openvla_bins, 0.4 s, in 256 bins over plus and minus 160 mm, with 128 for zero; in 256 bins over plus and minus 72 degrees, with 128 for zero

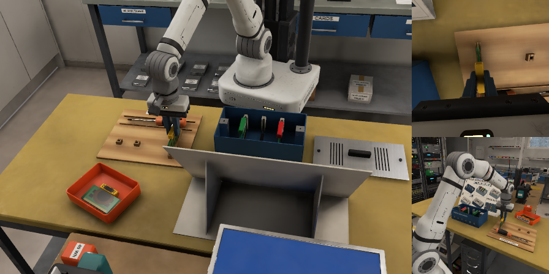R -98 -18 1170, 7 74 67, -97 -9 21, 13. Camera 1712, -7 -74 -67

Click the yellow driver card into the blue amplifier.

126 112 113 128 128 128 0
